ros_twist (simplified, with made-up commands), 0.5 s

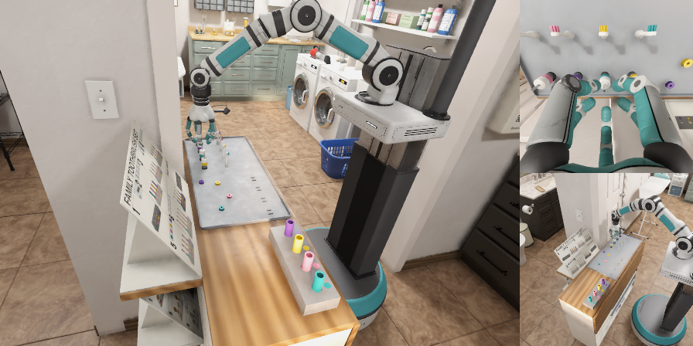R 683 -215 104, 0 0 -100, 86 51 0, 38, tips 0 -27 147, 26 -8 147, 16 22 147, -16 22 147, -25 -8 146. Base. Camera 902 851 632, -35 -77 -53, -93 37 9

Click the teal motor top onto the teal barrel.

twist: {linear: {x: 0.000, y: -0.006, z: -0.066}, angular: {x: 0.00, y: 0.00, z: 0.00}}
gripper: {position: 0.039}
thumb: {thumb_x: 0.000, thumb_y: 0.000, thumb_z: 0.000}
index: {index_x: 0.000, index_y: 0.000, index_z: 0.000}
middle: {middle_x: 0.000, middle_y: 0.000, middle_z: 0.000}
ring: {ring_x: 0.000, ring_y: 0.000, ring_z: 0.000}
little: {little_x: 0.000, little_y: 0.000, little_z: 0.000}
cmd_vel: {linear: {x: 0.000, y: 0.000}, angular: {z: 0.000}}
